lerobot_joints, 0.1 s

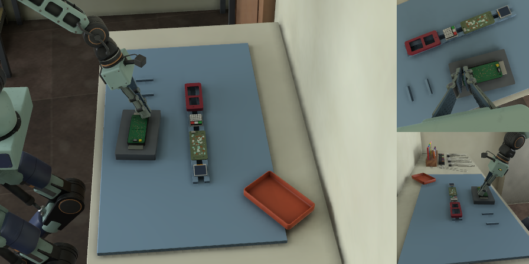R joints 9 2 15 132 -18 25 24, 457 10 69, 39 -8 -92, -7 -100 6, 6. Torso joints 259. Camera 611 -1369 1319, 0 72 -70, 100 -2 -2
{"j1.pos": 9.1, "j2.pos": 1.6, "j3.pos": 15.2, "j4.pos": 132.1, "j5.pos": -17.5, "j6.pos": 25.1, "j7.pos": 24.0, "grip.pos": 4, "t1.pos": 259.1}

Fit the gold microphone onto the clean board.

{"j1.pos": 9.1, "j2.pos": 1.6, "j3.pos": 15.2, "j4.pos": 132.1, "j5.pos": -17.4, "j6.pos": 25.2, "j7.pos": 23.9, "grip.pos": 5, "t1.pos": 259.1}
